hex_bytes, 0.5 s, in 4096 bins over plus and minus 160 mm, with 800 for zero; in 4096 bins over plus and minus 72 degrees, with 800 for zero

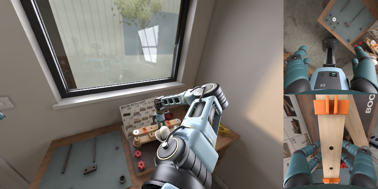R 130 547 552, 1 100 0, 33 0 -94, 43, tips 18 -28 130, 19 31 131, -19 31 131, -19 -28 131. L -343 121 104, 0 100 0, 46 0 89, 112, tips 19 66 131, 19 -66 131, -19 -66 131, -19 66 131. Base. Camera 1524, 0 44 90, 100 0 0

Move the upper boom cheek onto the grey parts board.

54388D7FB8037FF6BAC02800800800800800800800800800800800800800800800800800800000800800800800800800800800800800800800800800800
